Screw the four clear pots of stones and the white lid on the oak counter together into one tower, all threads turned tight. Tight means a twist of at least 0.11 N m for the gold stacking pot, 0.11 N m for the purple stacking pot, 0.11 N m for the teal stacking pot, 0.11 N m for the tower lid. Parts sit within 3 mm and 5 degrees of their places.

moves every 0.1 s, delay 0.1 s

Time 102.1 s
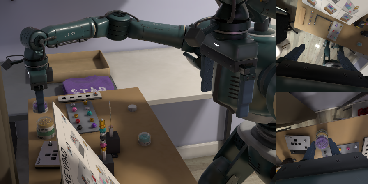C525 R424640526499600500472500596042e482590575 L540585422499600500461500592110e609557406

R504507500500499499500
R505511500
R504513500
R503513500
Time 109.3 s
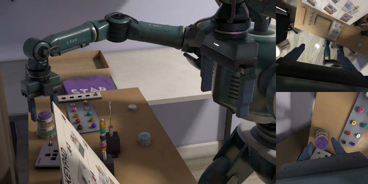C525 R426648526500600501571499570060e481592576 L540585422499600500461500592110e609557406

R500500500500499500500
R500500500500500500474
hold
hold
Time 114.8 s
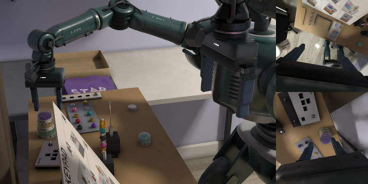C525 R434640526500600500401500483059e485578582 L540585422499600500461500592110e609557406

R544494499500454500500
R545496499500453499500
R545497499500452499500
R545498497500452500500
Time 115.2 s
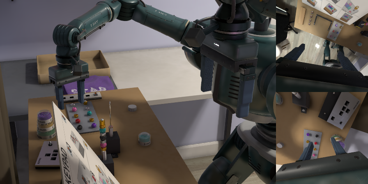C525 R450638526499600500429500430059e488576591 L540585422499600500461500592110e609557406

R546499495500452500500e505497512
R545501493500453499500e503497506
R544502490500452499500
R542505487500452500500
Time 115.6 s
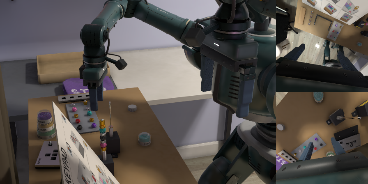C525 R470638524499600500494500400059e490575596 L540585422499600500461500592110e609557406

R541508484500453500500
R541511483500453499500
R540513484500453499500e494503482
R538514487500455500500e495502482
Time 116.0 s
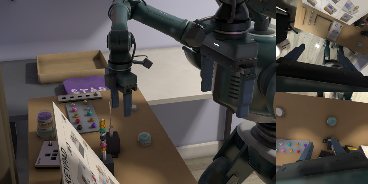C525 R488641518499600500561501421059e488577592 L540585422499600500461500592110e609557406

R534515490500460500500e495503484
R523516494499474499500e495507489
R513516498499486499500
R505512500
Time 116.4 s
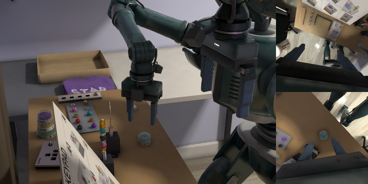C525 R503648514500600500595500468059e485579585 L540585422499600500461500592110e609557406

R501507500
hold
hold
R500500500500500500500
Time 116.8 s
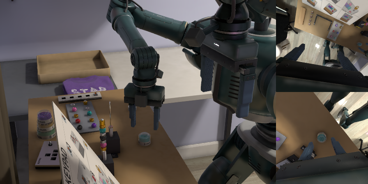C525 R503651514500600500596500471059e485580584 L540585422499600500461500592110e609557406

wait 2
R499507500
R498514499
R498521499501500500500
R499523500501500500484
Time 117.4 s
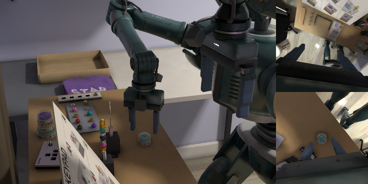C525 R503655513500600500596500471059e484582584 L540585422499600500461500592110e609557406

R500518500
R500510500
R500504500
hold
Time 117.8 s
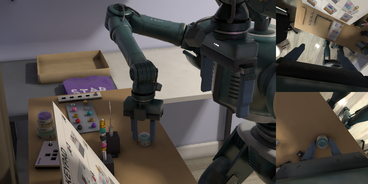C525 R503662513500600501596500471043e483586582 L540585422499600500461500592110e609557406

hold
R500500500500500500483
hold
hold
hold
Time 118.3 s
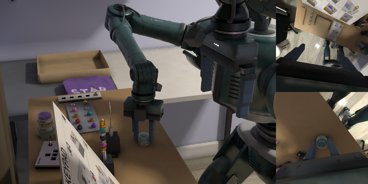C525 R503662513500600501596500471036e483586582 L540585422499600500461500592110e609557406

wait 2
R500497500
R499492500
R494483502500499500500
R486476504499496500500
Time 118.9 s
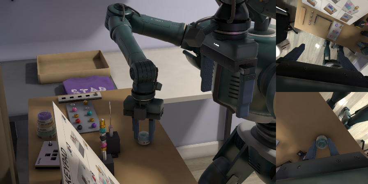C525 R502659513500600501596500471035e484584583 L540585422499600500461500592110e609557406

R473475507499487500500
R460476510500476500500
R452479512500465501500e505499518
R448481513500458501500e504501515
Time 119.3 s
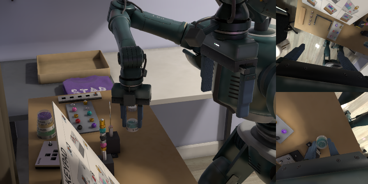C525 R492650516500600500599500490035e485583590 L540585422499600500461500592110e609557406

R448483513500455501500e502504510
R448485512499454501500e500505505
R447486511499453501500e498505499
R446487509500453501500e497504493
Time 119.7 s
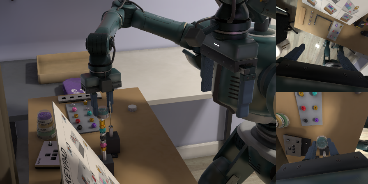C525 R469642522500600500585500552035e486584594 L540585422499600500461500592110e609557406

R446487507500453501500e495503485
R445486505500453502500e495502481
R446487504500453502500e494501474
R448487502500455501500
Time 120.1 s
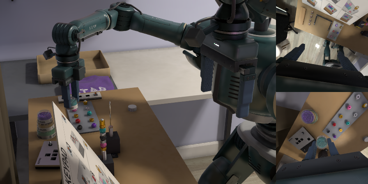C525 R446636525501600499532500595035e484586589 L540585422499600500461500592110e609557406

R454491500500461501500
R466498499500472502500
R480502499500483502500
R491503499
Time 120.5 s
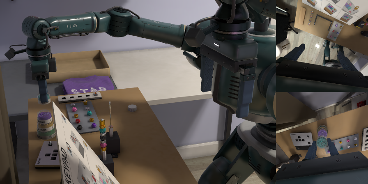C525 R426632526501600499475501597035e482588573 L540585422499600500461500592110e609557406

R498503499
hold
hold
hold
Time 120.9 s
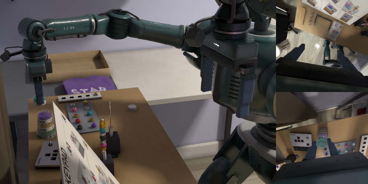C525 R425633526500600499471501596035e482588573 L540585422499600500461500592110e609557406

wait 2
R502503501
R503507501501500500500
R504511502
R505513501
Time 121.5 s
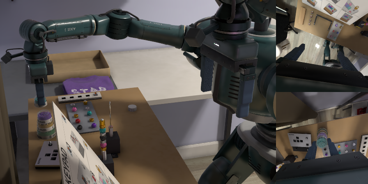C525 R425635526500600500471500596035e482589574 L540585422499600500461500592110e609557406

R503513501
R501512500
R501510500
R500508500
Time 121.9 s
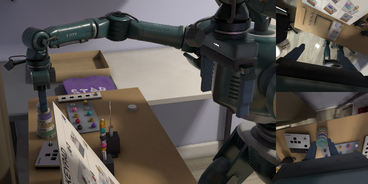C525 R427641526500600500471500596036e482591576 L540585422499600500461500592110e609557406

R500506500
R500507500500502500500
R500507501500512499500
R499507501499525499500
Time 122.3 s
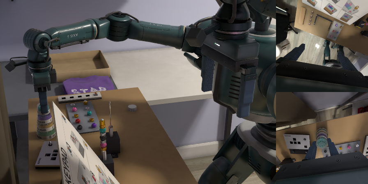C525 R427641526499600501475499597035e482591577 L541585422499600500461500592110e609557406

R499507501499539499500
R499507501499550499500
R500507501500555499500
R500507502500555499500
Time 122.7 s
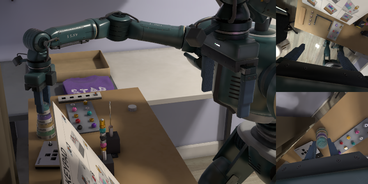C525 R427641526499600500535500594035e482591577 L541585422499600500461500592110e609557406

R500507502500556499500e501498502
R500507502500556499500e501497501
R500507502500555499500e500500501
R500507502500556499500e500500501
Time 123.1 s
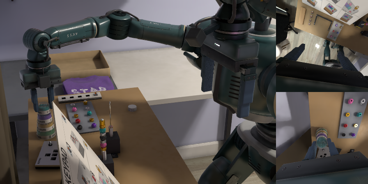C525 R427641526499600500592501539035e482590577 L541585422499600500461500592110e609557406

R501507502500556499500
R501507502501555499500
R501507502501556499500
R501507502500555498500
